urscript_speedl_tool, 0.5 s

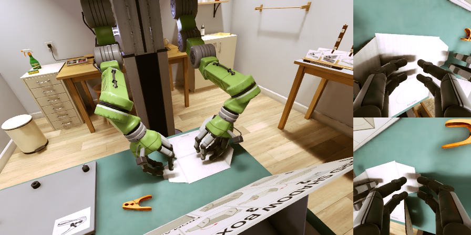R -70 429 354, 40 91 0, -91 40 -14, 21, tips 18 -18 147, 18 18 147, -18 19 146, -18 -18 146. L 71 441 410, -45 88 -17, -82 -48 -32, 20, tips 18 18 147, 18 -18 147, -18 -18 146, -18 18 147. Base. Camera 467, -4 56 83, 100 7 0

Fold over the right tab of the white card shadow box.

speedl(in_tool([-0.001, 0.007, 0.012, -0.01, 0.07, -0.05]), a=5) # right
rq_move(214) # right
set_thumb([0.000, 0.000, 0.000]) # right
set_index([0.000, 0.000, 0.000]) # right
set_middle([0.000, 0.000, 0.000]) # right
set_ring([0.000, 0.000, 0.000]) # right
speedl(in_tool([0.000, -0.010, 0.015, 0.00, 0.00, 0.00]), a=5) # left
rq_move(211) # left
set_thumb([0.000, 0.000, 0.000]) # left
set_index([0.000, -0.004, 0.001]) # left
set_middle([0.000, 0.000, 0.000]) # left
set_ring([0.000, 0.000, 0.000]) # left
set_base([0.000, 0.000, 0.000])
